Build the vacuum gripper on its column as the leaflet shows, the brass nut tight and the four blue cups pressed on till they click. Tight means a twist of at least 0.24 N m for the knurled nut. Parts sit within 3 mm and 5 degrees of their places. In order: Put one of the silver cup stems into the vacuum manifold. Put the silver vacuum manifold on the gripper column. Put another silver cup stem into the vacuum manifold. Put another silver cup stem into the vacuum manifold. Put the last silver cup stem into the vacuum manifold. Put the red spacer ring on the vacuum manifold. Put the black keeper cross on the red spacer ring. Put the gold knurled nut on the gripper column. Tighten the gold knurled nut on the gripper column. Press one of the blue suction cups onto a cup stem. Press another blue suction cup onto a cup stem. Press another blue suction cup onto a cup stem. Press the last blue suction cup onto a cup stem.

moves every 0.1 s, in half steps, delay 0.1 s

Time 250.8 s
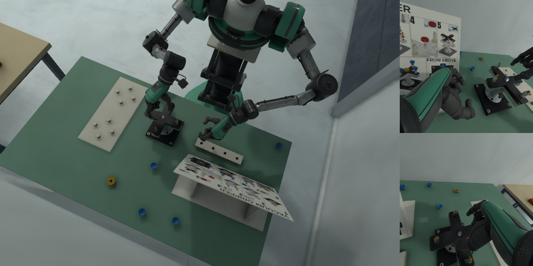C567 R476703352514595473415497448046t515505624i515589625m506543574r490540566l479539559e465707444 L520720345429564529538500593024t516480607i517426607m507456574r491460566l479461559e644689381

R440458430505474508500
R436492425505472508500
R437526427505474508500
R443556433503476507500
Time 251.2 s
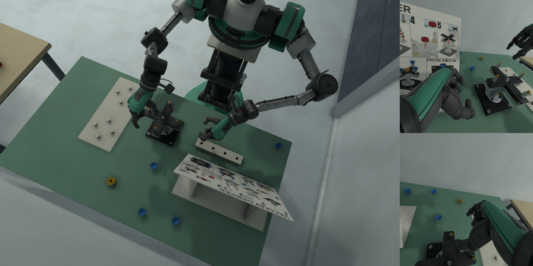C567 R463700337513597481426497433046t515505624i515589625m506543574r490540566l479539559e467697437 L520721345429564529538500593024t516480607i517426607m507456574r491460566l479461559e644689381

R448574439503478507500
R455576448502480508500
R464568456500482507500
R476548471500488504500
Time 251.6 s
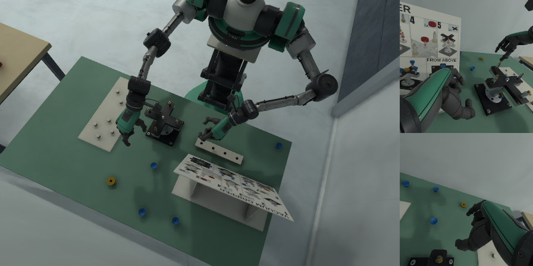C567 R453715326512598485437496422046t515505624i515589625m506543574r490540566l479539559e471695433 L520721345429564529538500593024t516480607i517426607m507456574r491460566l479461559e644690381

R487524487
hold
hold
hold
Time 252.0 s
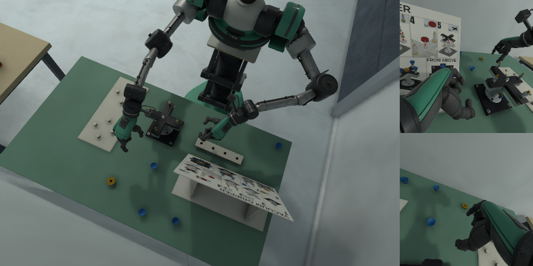C567 R452718325511598485439495421046t515505624i515589625m506543574r490540566l479539559e472694433 L520720345429564529538500593024t516480607i517426607m507456574r491460566l479461559e644689381

hold
R502500501
R502498504 L501500503500502500500 B501498501
R501498506 L502498504 B502497503
R499500506 L502498504 B502496503
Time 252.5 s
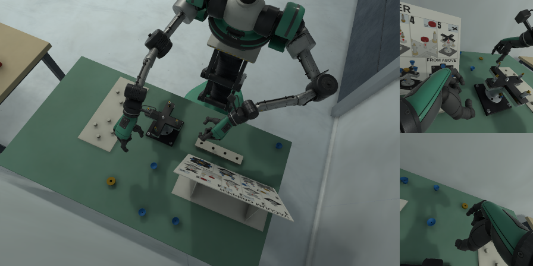C567 R452717325511598485439495421046t515505624i515589625m506543574r490540566l479539559e471695433 L520721345429564529538500592024t516480607i517426607m507456574r491460566l479461559e644689381

R500500507500502500500 B502496503
R504498509 L504500505500502500500 B503495504
R503498511500502500500 L505500508 B504494506
R501502513 L506500506500502500500 B504493506
